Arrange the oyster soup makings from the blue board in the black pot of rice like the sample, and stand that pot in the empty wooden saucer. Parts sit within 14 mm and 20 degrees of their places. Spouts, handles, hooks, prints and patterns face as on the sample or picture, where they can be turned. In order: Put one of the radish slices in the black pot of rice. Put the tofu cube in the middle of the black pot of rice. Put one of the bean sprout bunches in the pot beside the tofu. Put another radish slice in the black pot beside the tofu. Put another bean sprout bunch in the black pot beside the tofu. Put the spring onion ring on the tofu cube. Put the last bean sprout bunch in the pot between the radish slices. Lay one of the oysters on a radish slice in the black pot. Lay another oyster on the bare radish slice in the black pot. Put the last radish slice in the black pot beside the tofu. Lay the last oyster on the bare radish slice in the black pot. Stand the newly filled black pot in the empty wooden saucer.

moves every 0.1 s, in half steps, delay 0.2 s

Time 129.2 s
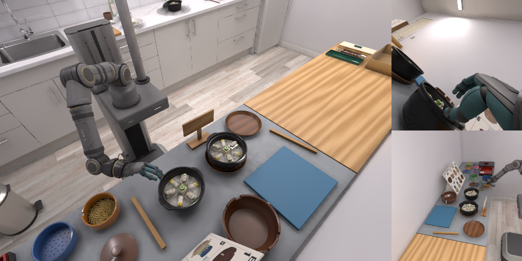C547 R461652345575564483562423482032t513517604i518561605m503562605e395588408

R506544499
R510546499
R510546499
R508542497
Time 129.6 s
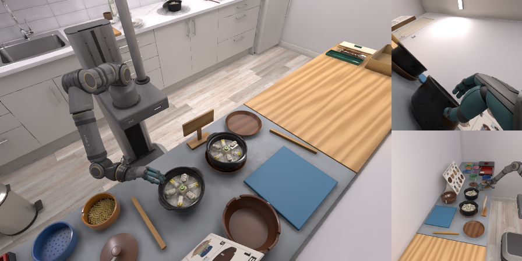C547 R462659344575564483562423482032t513517604i518561605m503562605e396592406

R504534498
R502522500
hold
hold
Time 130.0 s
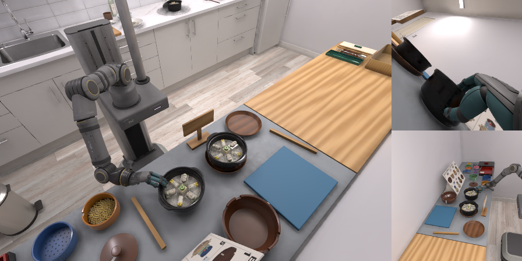C547 R463666344575564483562423482032t513517604i518561605m503562605e396598403

hold
Rt500503500i500498500m500497500
Rt500505500i500496500m500495500
Ri500498500m500495500
Rt500504500i500501500m500495500
Rt500503500m500495500
